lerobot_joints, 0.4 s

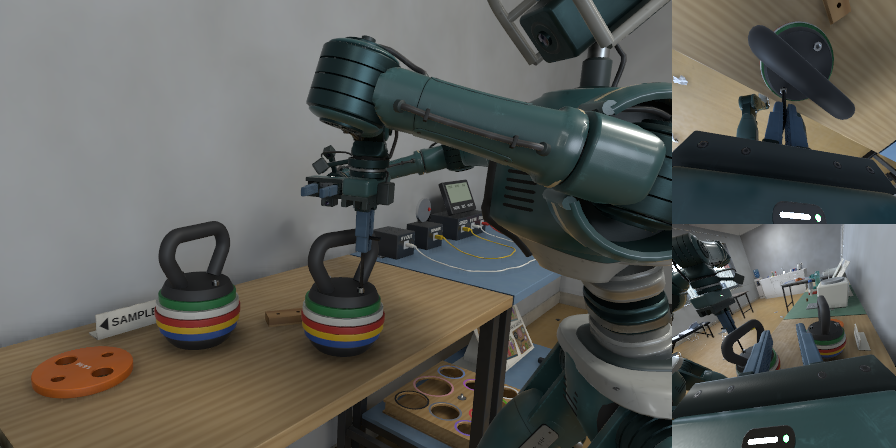R joints 80 77 -97 81 5 72 -108, 476 -326 264, 25 97 -1, 97 -25 0, 34. L joints 106 1 -96 98 -77 80 -103, 349 -91 207, 2 -3 -100, -32 -95 2, 6. Torso joints 376. Base. Camera 304 751 412, 11 -97 -20, -99 -12 3
{"right_j1.pos": 80.0, "right_j2.pos": 77.1, "right_j3.pos": -97.0, "right_j4.pos": 80.9, "right_j5.pos": 5.4, "right_j6.pos": 72.4, "right_j7.pos": -107.8, "right_grip.pos": 31, "left_j1.pos": 105.5, "left_j2.pos": 0.9, "left_j3.pos": -96.5, "left_j4.pos": 97.6, "left_j5.pos": -76.7, "left_j6.pos": 80.5, "left_j7.pos": -103.3, "left_grip.pos": 5, "t1.pos": 375.9, "forward.pos": 0.0, "left.pos": 0.0, "turn_left.pos": 0.0}

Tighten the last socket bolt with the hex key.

{"right_j1.pos": 80.0, "right_j2.pos": 77.1, "right_j3.pos": -97.0, "right_j4.pos": 80.9, "right_j5.pos": 5.4, "right_j6.pos": 72.4, "right_j7.pos": -107.8, "right_grip.pos": 31, "left_j1.pos": 109.6, "left_j2.pos": 0.8, "left_j3.pos": -100.3, "left_j4.pos": 98.0, "left_j5.pos": -72.9, "left_j6.pos": 76.1, "left_j7.pos": -48.5, "left_grip.pos": 0, "t1.pos": 376.3, "forward.pos": 0.0, "left.pos": 0.0, "turn_left.pos": 0.0}
